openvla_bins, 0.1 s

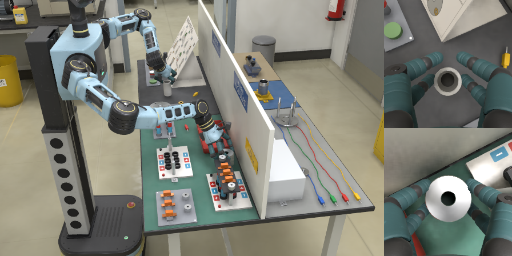R 134 105 1572, 52 80 29, -34 51 -79, 42, tips 19 -29 130, 19 29 131, -19 31 131, -19 -31 131. L -124 -253 2062, 22 32 92, 95 15 -28, 16, tips 19 18 129, 19 -14 128, -19 -25 131, -19 25 131. Base. Camera 980, -2 -84 -53

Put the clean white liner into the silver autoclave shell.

119 118 121 128 128 129 61 128 128 128 128 128 128 128 128 128 128 128 128 134 120 123 128 137 134 36 128 128 128 128 128 128 128 128 128 128 128 128 128 128 128
